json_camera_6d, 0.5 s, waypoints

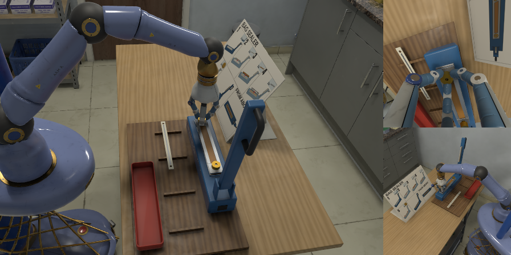R 36 -33 1082, -7 73 68, 81 44 -39, 19, tips 0 -17 146, 14 7 145, -17 10 146. Base. Camera 818, 7 -73 -68
{"arm": {"position": [0.036, -0.033, 1.082], "rotation": [0.588, -0.521, 0.619, 0.806, 0.443, -0.393], "gripper": 0.019, "thumb": [0.000, -0.017, 0.146], "index": [0.014, 0.007, 0.145], "middle": [-0.017, 0.010, 0.146]}, "base": [0.000, 0.000, 0.000]}

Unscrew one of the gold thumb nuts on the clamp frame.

{"arm": {"position": [0.035, -0.031, 1.079], "rotation": [-0.457, -0.628, 0.630, 0.887, -0.268, 0.377], "gripper": 0.004, "thumb": [0.000, 0.006, 0.133], "index": [-0.012, -0.006, 0.128], "middle": [0.010, -0.007, 0.127]}, "base": [0.000, 0.000, 0.000]}
